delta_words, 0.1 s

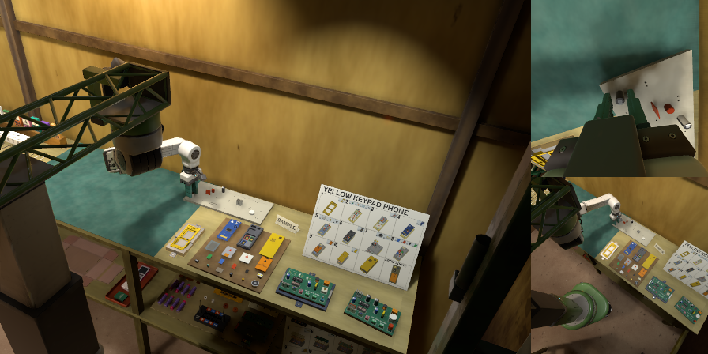R -263 1196 1574, 0 100 0, 57 0 82, 28. Base. Camera 2084, 4 57 82, 100 -7 0

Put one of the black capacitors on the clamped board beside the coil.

R down 2 tipaway 0 B500500500
